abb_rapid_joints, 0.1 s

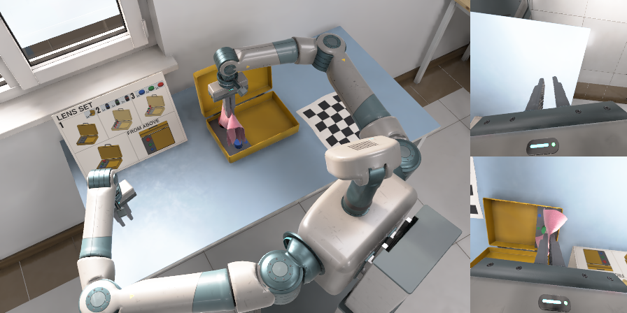R joints 96 27 -86 90 -85 96 -99, 645 -113 203, 0 0 -100, 28 96 0, 4. L joints 87 59 -85 98 89 -92 39, 606 401 127, 0 0 -100, 0 100 0, 22. Torso joints 648. Base. Camera -102 516 1432, 41 -35 -84, -69 -73 -3
T_ROB_R: MoveAbsJ [95.6,26.5,-86.1,90.4,-85.0,96.0,-99.5], vmax, fine, tool0;
T_ROB_R: g_MoveTo 4.4;
T_ROB_L: MoveAbsJ [87.3,58.7,-85.2,98.0,89.0,-92.4,39.2], vmax, fine, tool0;
T_ROB_L: g_MoveTo 21.7;
Set_torso [648.0];
Set_base [0.0,0.0,0.0];

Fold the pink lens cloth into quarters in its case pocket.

T_ROB_R: MoveAbsJ [95.6,32.0,-86.7,91.1,-85.2,96.1,-104.8], vmax, fine, tool0;
T_ROB_R: g_MoveTo 5.6;
T_ROB_L: MoveAbsJ [87.1,58.7,-85.2,98.0,88.8,-92.2,39.2], vmax, fine, tool0;
Set_torso [650.2];
Set_base [0.0,0.2,0.0];
